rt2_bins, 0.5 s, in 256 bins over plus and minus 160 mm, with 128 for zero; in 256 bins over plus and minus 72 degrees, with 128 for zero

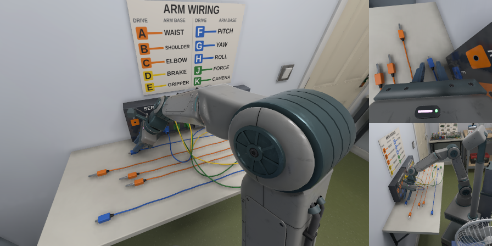R 411 396 49, 0 61 -79, 96 23 17, 29. Base. Head 6 36. Camera 11 160 464, 81 9 -58, 11 -99 0

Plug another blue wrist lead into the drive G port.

0 129 134 120 128 128 127 188 128 128 128 128 128
